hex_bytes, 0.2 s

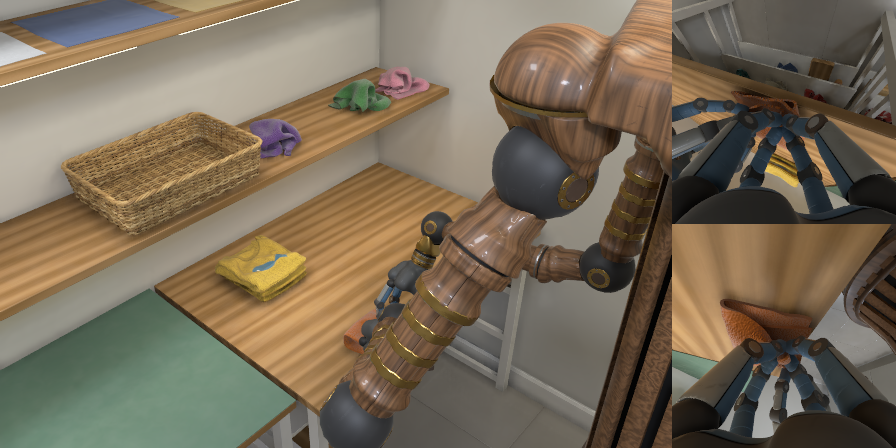R 119 1156 1265, -39 88 -29, 31 -18 -94, 2, tips 0 -6 178, 10 5 178, -7 15 178, -22 -2 173. L 85 1152 1180, -7 81 58, 10 58 -81, 3, tips 0 9 179, 14 -2 179, 0 -14 178, -8 -2 180. Base. Camera 1196, -2 55 83, 100 3 0

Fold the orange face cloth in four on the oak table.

8167FB8137F1843814FFF80080080080080080080080080080080080081F81E81580A7F180CFFF800800800800800800800800800800800800800800800
